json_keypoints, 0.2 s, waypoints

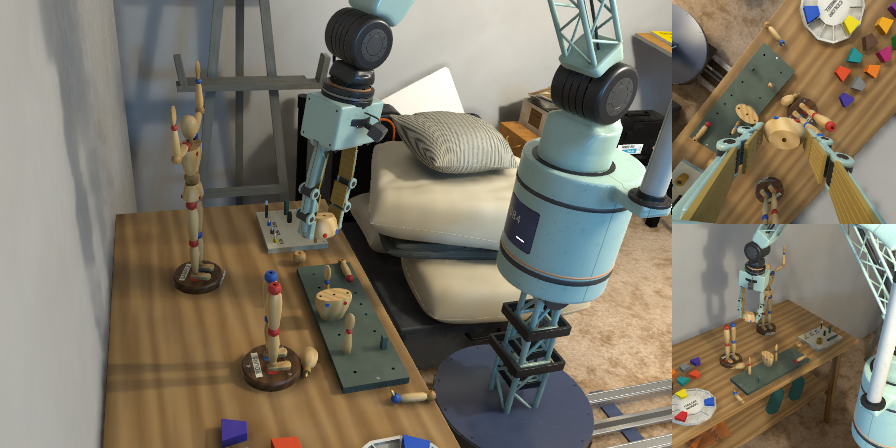R 715 184 319, 13 2 -99, 84 53 12, 66. Camera 1000 1130 889, -27 -82 -50, -96 28 7
{"arm": {"points": [699.4, 181.5, 438.0, 679.4, 160.7, 313.8, 751.5, 206.5, 324.4]}}

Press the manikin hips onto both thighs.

{"arm": {"points": [716.5, 190.5, 441.9, 706.1, 168.1, 318.4, 763.3, 217.9, 328.2]}}
